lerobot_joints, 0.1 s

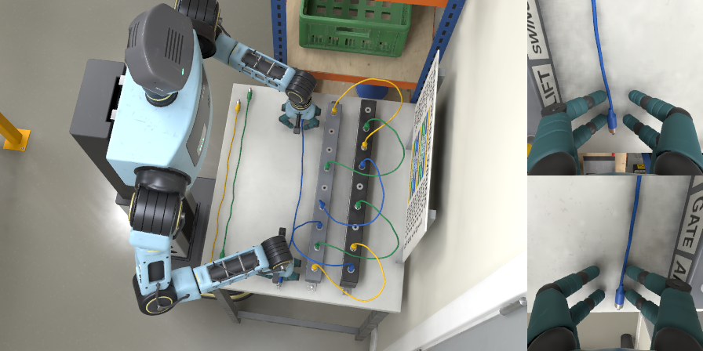R joints -12 30 -23 110 22 -86 29, 314 -225 11, 0 0 -100, 100 0 0, 33, tips 19 -27 127, 19 22 126, -19 22 126, -19 -22 126. L joints -15 22 -15 110 16 -89 20, 316 227 10, 0 -1 -100, -100 1 0, 27, tips 19 25 126, 19 -19 125, -19 -19 125, -19 19 125. Torso joints 881. Base. Camera 406 -585 1849, -9 32 -94, 99 14 -4
{"right_j1.pos": -12.1, "right_j2.pos": 29.8, "right_j3.pos": -22.7, "right_j4.pos": 110.3, "right_j5.pos": 21.5, "right_j6.pos": -86.3, "right_j7.pos": 29.3, "right_grip.pos": 29, "right_thumb_x.pos": 18.6, "right_thumb_y.pos": -27.2, "right_thumb_z.pos": 126.7, "right_index_x.pos": 18.6, "right_index_y.pos": 21.8, "right_index_z.pos": 125.8, "right_middle_x.pos": -18.6, "right_middle_y.pos": 22.0, "right_middle_z.pos": 125.8, "right_ring_x.pos": -18.6, "right_ring_y.pos": -22.3, "right_ring_z.pos": 125.9, "left_j1.pos": -15.0, "left_j2.pos": 21.5, "left_j3.pos": -15.5, "left_j4.pos": 109.8, "left_j5.pos": 16.2, "left_j6.pos": -88.9, "left_j7.pos": 20.4, "left_grip.pos": 24, "left_thumb_x.pos": 18.6, "left_thumb_y.pos": 24.9, "left_thumb_z.pos": 126.4, "left_index_x.pos": 18.6, "left_index_y.pos": -18.7, "left_index_z.pos": 125.1, "left_middle_x.pos": -18.6, "left_middle_y.pos": -18.9, "left_middle_z.pos": 125.1, "left_ring_x.pos": -18.6, "left_ring_y.pos": 18.6, "left_ring_z.pos": 125.1, "t1.pos": 881.5, "forward.pos": 0.0, "left.pos": 0.0, "turn_left.pos": 0.0}

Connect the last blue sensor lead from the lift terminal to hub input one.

{"right_j1.pos": -12.2, "right_j2.pos": 29.7, "right_j3.pos": -22.8, "right_j4.pos": 109.9, "right_j5.pos": 21.3, "right_j6.pos": -85.7, "right_j7.pos": 29.2, "right_grip.pos": 0, "right_thumb_x.pos": 18.6, "right_thumb_y.pos": -8.5, "right_thumb_z.pos": 117.1, "right_index_x.pos": 18.6, "right_index_y.pos": -5.4, "right_index_z.pos": 109.1, "right_middle_x.pos": -18.6, "right_middle_y.pos": -5.2, "right_middle_z.pos": 109.1, "right_ring_x.pos": -18.6, "right_ring_y.pos": 5.4, "right_ring_z.pos": 109.2, "left_j1.pos": -15.0, "left_j2.pos": 21.5, "left_j3.pos": -15.5, "left_j4.pos": 109.2, "left_j5.pos": 16.1, "left_j6.pos": -88.2, "left_j7.pos": 20.3, "left_grip.pos": 0, "left_thumb_x.pos": 18.6, "left_thumb_y.pos": 7.3, "left_thumb_z.pos": 115.9, "left_index_x.pos": 18.6, "left_index_y.pos": 5.5, "left_index_z.pos": 108.1, "left_middle_x.pos": -18.6, "left_middle_y.pos": 6.0, "left_middle_z.pos": 108.1, "left_ring_x.pos": -18.6, "left_ring_y.pos": -5.8, "left_ring_z.pos": 108.1, "t1.pos": 881.3, "forward.pos": 0.0, "left.pos": 0.0, "turn_left.pos": 0.0}
